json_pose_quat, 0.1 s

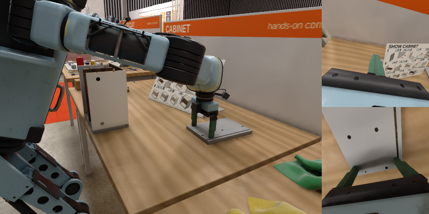R 562 -252 788, 0 0 -100, -6 -100 0, 104. L 591 395 1085, 87 -7 -49, -8 -100 0, 0. Base. Camera 64 -825 1139, 45 83 -33, 88 -48 1
{"right": {"position": [0.562, -0.252, 0.788], "rotation": [0.000, 1.000, -0.031, 0.002], "gripper": 0.104}, "left": {"position": [0.591, 0.395, 1.085], "rotation": [0.018, 0.864, -0.036, 0.502], "gripper": 0.000}, "base": [0.000, 0.000, 0.000]}

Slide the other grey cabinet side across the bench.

{"right": {"position": [0.524, -0.273, 0.775], "rotation": [0.002, 0.999, 0.047, -0.003]}, "left": {"position": [0.592, 0.393, 1.085]}, "base": [0.000, 0.000, -0.001]}
